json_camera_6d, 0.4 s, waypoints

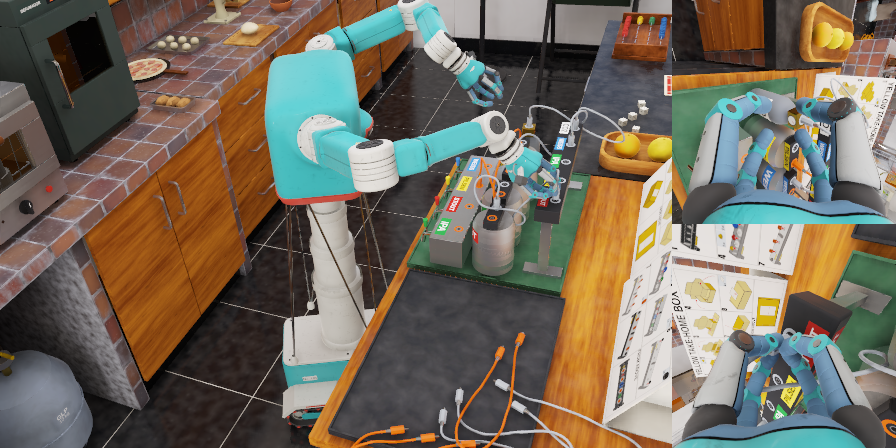R 489 -72 1540, 73 64 24, -32 1 95, 2, tips 0 -9 121, 2 0 117, 0 6 118, -17 0 124. L 452 -367 1931, 77 58 28, 60 -80 2, 36, tips 0 25 123, 25 0 123, 0 -25 123, -25 0 123. Base. Camera 1138, -11 -80 -59
{"right": {"position": [0.489, -0.072, 1.540], "rotation": [-0.605, 0.769, -0.207, -0.317, 0.006, 0.948], "gripper": 0.002, "thumb": [0.000, -0.009, 0.121], "index": [0.002, 0.000, 0.117], "middle": [0.000, 0.006, 0.118], "ring": [-0.017, 0.000, 0.124]}, "left": {"position": [0.452, -0.367, 1.931], "rotation": [-0.232, -0.151, 0.961, 0.598, -0.801, 0.018], "gripper": 0.036, "thumb": [0.000, 0.025, 0.123], "index": [0.025, 0.000, 0.123], "middle": [0.000, -0.025, 0.123], "ring": [-0.025, 0.000, 0.123]}, "base": [0.000, 0.000, 0.000]}

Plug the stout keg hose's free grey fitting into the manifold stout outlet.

{"right": {"position": [0.492, -0.057, 1.549], "rotation": [-0.612, 0.762, -0.210, -0.324, 0.001, 0.946], "gripper": 0.000, "thumb": [0.000, 0.021, 0.093], "index": [-0.028, 0.000, 0.083], "middle": [0.000, -0.029, 0.081], "ring": [0.029, 0.000, 0.075]}, "left": {"position": [0.453, -0.366, 1.931], "rotation": [-0.236, -0.149, 0.960, 0.596, -0.803, 0.021], "gripper": 0.036, "thumb": [0.000, 0.024, 0.123], "index": [0.024, 0.000, 0.123], "middle": [0.000, -0.025, 0.123], "ring": [-0.025, 0.000, 0.123]}, "base": [0.000, 0.000, 0.001]}
